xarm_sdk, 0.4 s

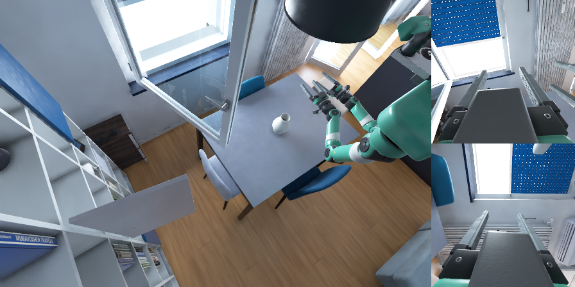R 502 -234 1281, 99 11 1, 0 -9 100, 66. L 484 -76 1337, 99 -17 0, -17 -98 -6, 73. Base. Camera 50 914 2310, 36 -28 -89, -55 -84 4
right.set_servo_cartesian([501.8, -234.0, 1281.2, 89.5, -5.1, 96.1])
right.set_gripper_position(701)
left.set_servo_cartesian([484.5, -76.4, 1336.6, -91.4, -86.6, -98.3])
left.set_gripper_position(779)
base.move(0.0, 0.0, 0.0)

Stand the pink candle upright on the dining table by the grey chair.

right.set_servo_cartesian([470.6, -297.4, 1335.8, 82.2, -26.0, 83.3])
right.set_gripper_position(786)
left.set_servo_cartesian([479.4, -11.2, 1285.7, -90.5, -78.0, -103.8])
left.set_gripper_position(240)
